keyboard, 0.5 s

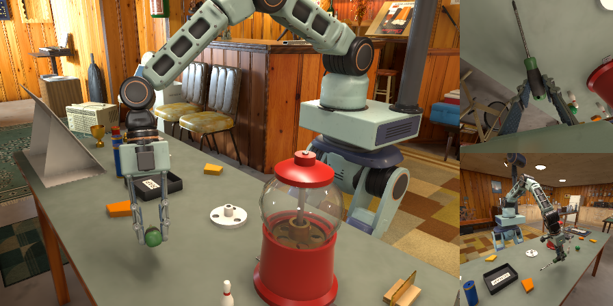R -158 402 599, 10 94 -33, 96 0 28, 32. Base. Camera 486, 0 36 93, 100 0 0

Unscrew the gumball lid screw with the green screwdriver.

> d1 r55 w1 k29 l9 x32
